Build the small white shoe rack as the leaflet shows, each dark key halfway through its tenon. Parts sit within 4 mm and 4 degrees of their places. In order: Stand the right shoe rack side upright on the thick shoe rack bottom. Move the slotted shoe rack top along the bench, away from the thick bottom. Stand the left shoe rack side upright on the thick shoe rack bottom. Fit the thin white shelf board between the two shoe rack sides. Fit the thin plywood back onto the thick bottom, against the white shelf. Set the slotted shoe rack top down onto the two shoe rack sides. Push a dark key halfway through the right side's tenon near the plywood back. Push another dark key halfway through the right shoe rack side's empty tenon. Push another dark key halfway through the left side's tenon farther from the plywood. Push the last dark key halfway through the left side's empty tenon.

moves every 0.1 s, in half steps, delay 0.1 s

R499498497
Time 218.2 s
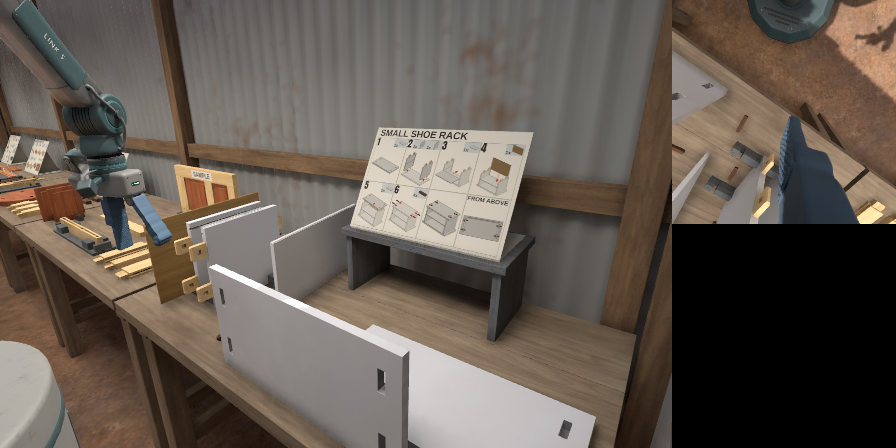C520 R388577432500600501406500534090e379445365

B502496500
B508486500
B516473500
B524462501
B529454501
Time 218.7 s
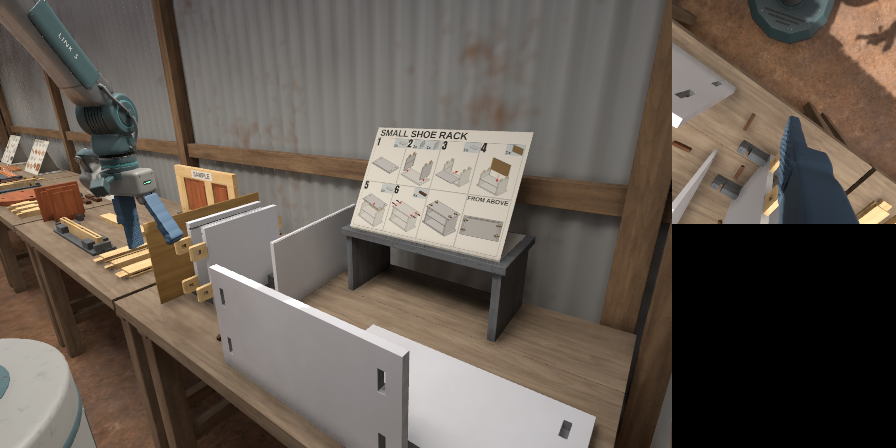C520 R396577434501600501406500534090e385445366

B531449501
B531449500
B528455500
B522464500
B515475500
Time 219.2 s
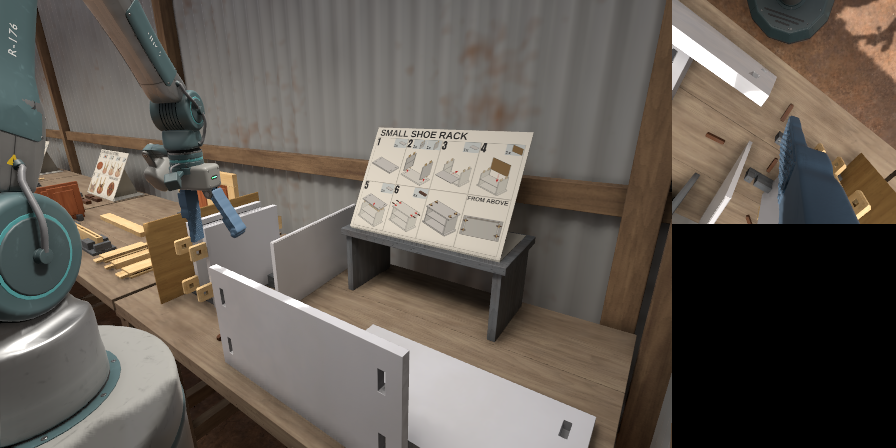C520 R425577439500600501406500534090e413445372

hold
hold
R494498498
hold
hold
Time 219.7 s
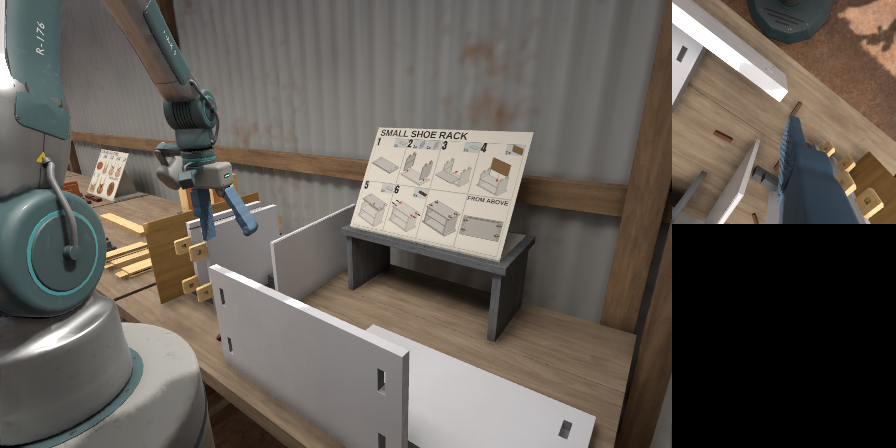C520 R429577440500600501406500534090e420444373

hold
hold
hold
R491496521500504500460
R481494547500508500460
